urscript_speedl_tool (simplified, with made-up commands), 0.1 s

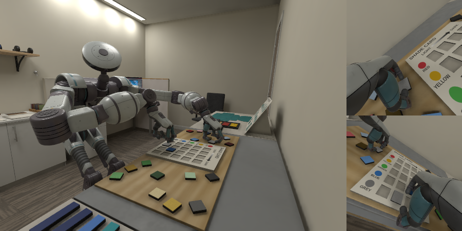R -48 319 886, -7 100 4, 84 8 -54, 27, tips 24 26 133, 24 92 137, 8 54 92. L 252 353 985, 0 100 0, -79 0 61, 19, tips 25 -30 134, 26 -84 136, 9 -56 79. Base. Camera 368, 1 19 98, 100 -3 0

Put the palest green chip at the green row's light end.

right: speedl(in_tool([-0.115, 0.197, -0.016, -0.05, 0.01, 0.72]), a=5)
right: rq_move(198)
right: set_thumb([0.000, 0.000, 0.000])
right: set_index([0.000, 0.000, 0.000])
right: set_middle([0.000, 0.000, 0.000])
left: speedl(in_tool([0.000, 0.007, -0.010, 0.00, 0.00, 0.00]), a=5)
left: rq_move(246)
left: set_thumb([0.000, 0.000, 0.000])
left: set_index([0.000, 0.000, 0.000])
left: set_middle([0.000, 0.000, 0.000])
set_base([0.000, 0.000, 0.00])
